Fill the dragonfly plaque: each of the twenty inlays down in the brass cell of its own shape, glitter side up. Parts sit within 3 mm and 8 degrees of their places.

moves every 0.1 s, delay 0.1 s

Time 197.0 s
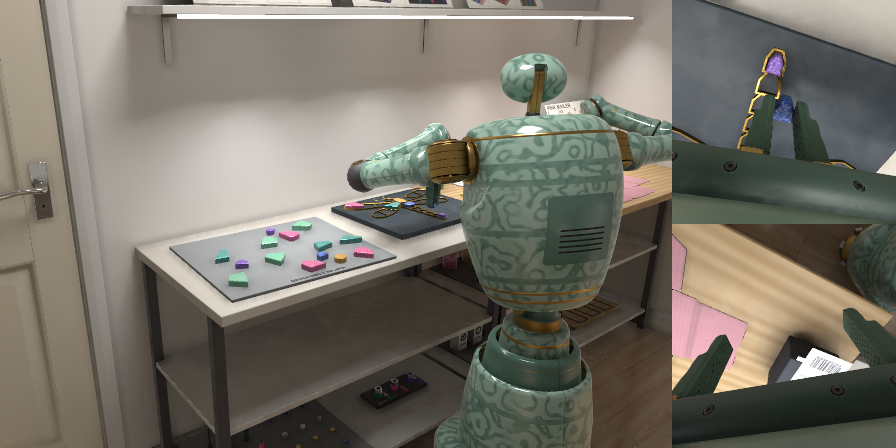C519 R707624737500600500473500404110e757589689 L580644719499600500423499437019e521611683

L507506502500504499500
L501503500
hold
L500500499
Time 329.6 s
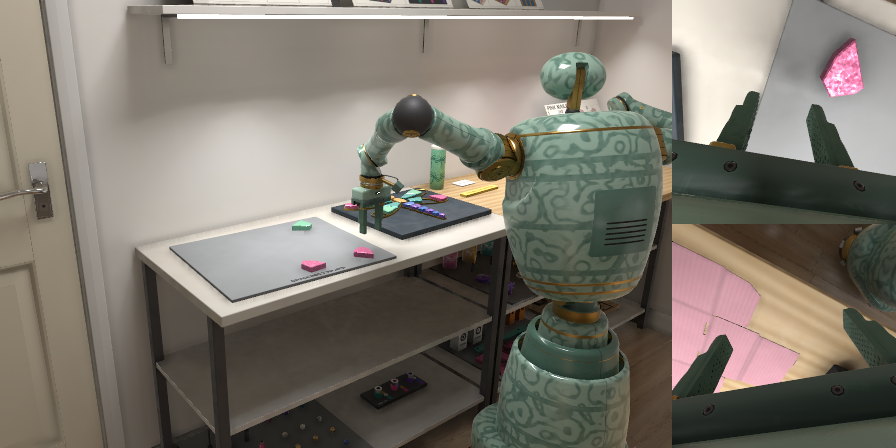C519 R735624752500600500476500403110e787589705 L521645653500600500419500441048e544553595

L485506468499518500500
L490507479499514500500
L495507489500510500500
L497505495
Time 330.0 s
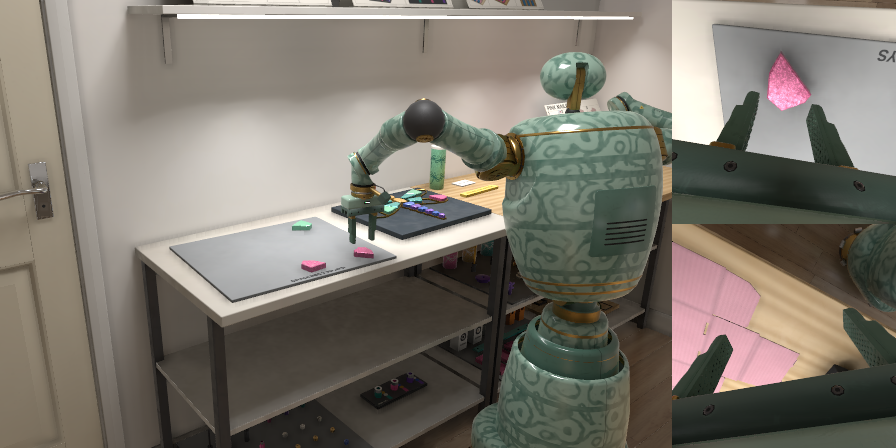C519 R735624752500600500476500403110e787589705 L517648644500600500409501459048e547555589

L499502498
L500501500
hold
hold
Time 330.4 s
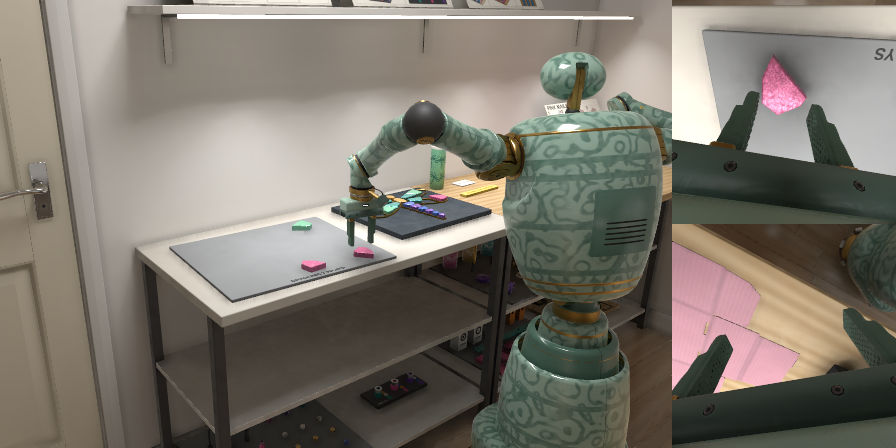C519 R735624752500600500476500403110e787589705 L516649643500600500408500460048e547556589

hold
L501503501500499500514
L501508501
L500512501500499500500
L500512500
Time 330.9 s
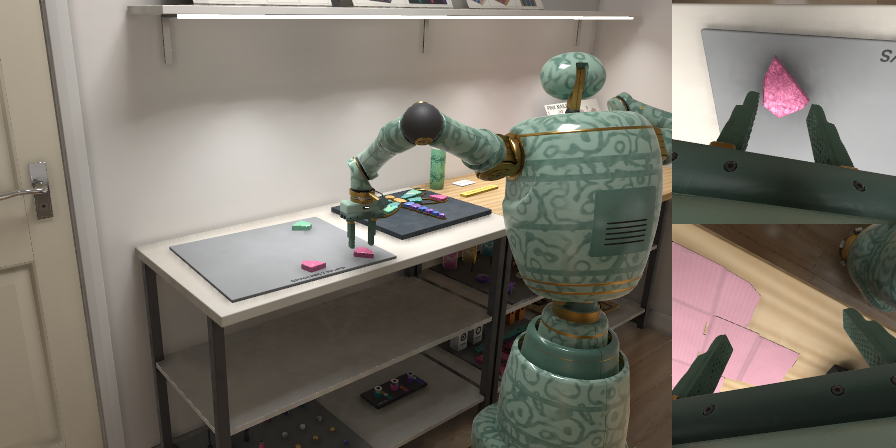C519 R735624752500600500476500403110e787589705 L516651644500600500409500459048e546556590

L500509499
L500505499
L500502500
hold
